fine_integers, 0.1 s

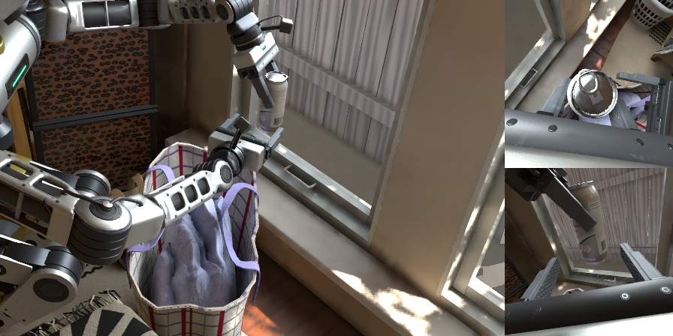R 556 114 629, 37 93 -5, 93 -37 0, 90. L 587 172 674, 48 -20 -86, -37 -93 1, 53. Camera 534 -1031 1418, 1 79 -62, 100 4 8
55579,11411,62932,-15236,-10351,-14511,9000,58659,17207,67372,28741,-5439,8004,5265

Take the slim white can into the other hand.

56967,14228,62633,-15237,-10357,-14511,9000,58646,17216,67460,28733,-5440,8021,4262
